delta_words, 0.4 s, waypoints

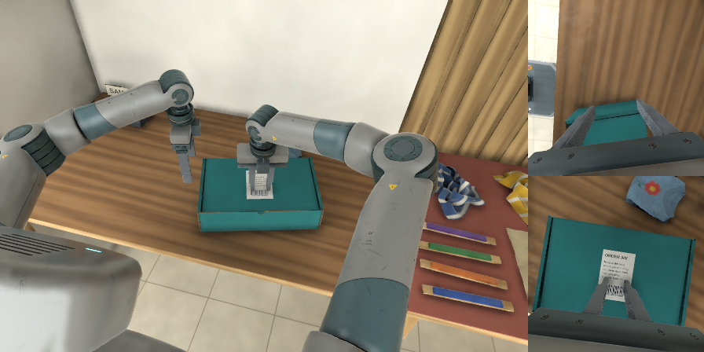R 16 739 706, -1 98 18, 100 0 6, 35. L -193 706 751, 0 100 4, -5 -4 100, 96. Base. Camera 840, 2 70 71, 100 -3 0

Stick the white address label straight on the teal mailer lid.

R down 6 near 8 tipnear 1 L right 0 B500500500
